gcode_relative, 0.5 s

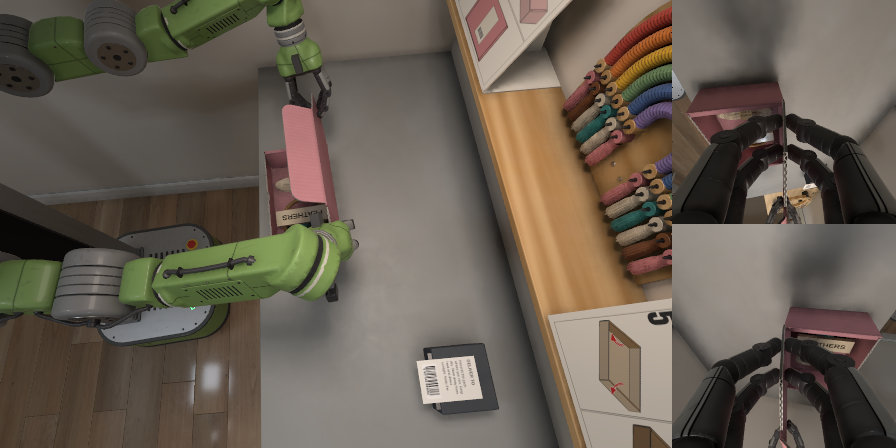R 709 -160 173, 19 40 -89, -98 2 -20, 0, tips 18 -8 148, 18 7 148, -18 6 147, -18 -10 147. L 715 149 172, 16 -41 -90, 98 -4 20, 0, tips 19 7 147, 18 -8 147, -18 -7 147, -18 8 147. Base. Camera 695 -366 799, 3 35 -94, 99 -16 -2

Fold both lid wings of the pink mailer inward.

T1 G91 G1 X-6.0 Y1.0 Z-1.6 A1.9 B0.7 C-8.5 S0.0
T1 M100 (thumb) 0.0 18.9 -12.4
T1 M100 (index) 0.0 -25.5 -20.7
T1 M100 (middle) 0.0 -24.9 -18.1
T1 M100 (ring) 0.0 25.1 -18.3
T2 G91 G1 X-5.6 Y-0.5 Z-1.5 A-1.8 B0.6 C8.3 S0.0
T2 M100 (thumb) 0.0 -15.2 -11.8
T2 M100 (index) 0.0 20.5 -18.1
T2 M100 (middle) 0.0 20.5 -15.9
T2 M100 (ring) 0.0 -20.3 -16.5
